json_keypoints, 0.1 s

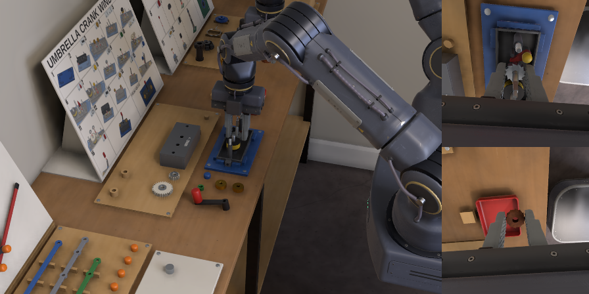R 494 -353 110, 0 0 -100, -100 -3 0, 26. L 500 -113 37, 0 0 -100, -100 -4 0, 26. Base. Camera 147 1218 1010, 23 -77 -59, -96 -29 1
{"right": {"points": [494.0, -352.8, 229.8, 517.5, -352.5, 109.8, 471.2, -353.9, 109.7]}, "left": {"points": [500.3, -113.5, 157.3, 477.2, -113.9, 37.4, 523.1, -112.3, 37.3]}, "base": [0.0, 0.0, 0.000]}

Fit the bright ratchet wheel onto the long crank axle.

{"right": {"points": [494.0, -352.7, 229.9, 512.6, -352.6, 109.9, 476.0, -353.7, 109.8]}, "left": {"points": [500.3, -113.5, 154.9, 481.8, -113.8, 34.9, 518.6, -112.5, 34.9]}, "base": [0.1, -0.1, 0.000]}
